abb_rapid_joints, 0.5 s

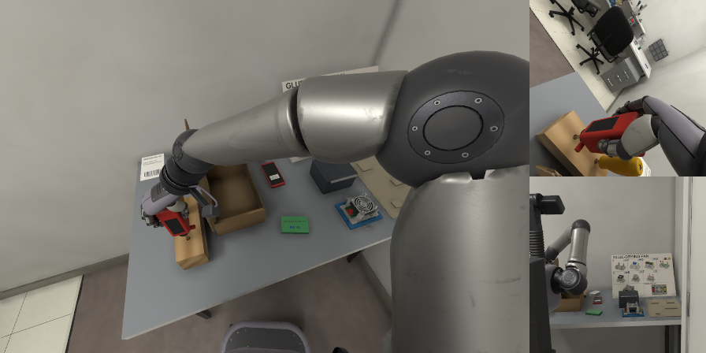R joints 143 -4 55 100 7 -32 -75, 334 215 194, 12 5 -99, -37 93 0, 36, tips 13 14 104, 18 62 105, 3 62 105, -10 62 102. Torso joints 718. Base. Head 2 50. Camera 129 3 587, 65 3 -76, 4 -100 0
MoveAbsJ [143.4,-3.8,54.9,100.3,7.3,-31.9,-75.4], vmax, fine, tool0;
g_MoveTo 36.3;
Set_thumb [13.3,13.5,104.4];
Set_index [17.9,62.5,105.1];
Set_middle [3.1,62.3,105.3];
Set_ring [-10.3,62.1,102.2];
Set_torso [717.8];
Set_base [0.0,0.0,0.0];
Set_head [2.3,49.5];

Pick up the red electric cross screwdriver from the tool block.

MoveAbsJ [149.6,-1.7,57.2,95.3,8.0,-41.9,-71.0], vmax, fine, tool0;
g_MoveTo 21.6;
Set_thumb [14.4,42.7,96.2];
Set_index [17.1,45.9,101.1];
Set_middle [3.4,53.4,103.0];
Set_ring [-10.1,58.1,101.4];
Set_base [-0.1,0.0,0.0];
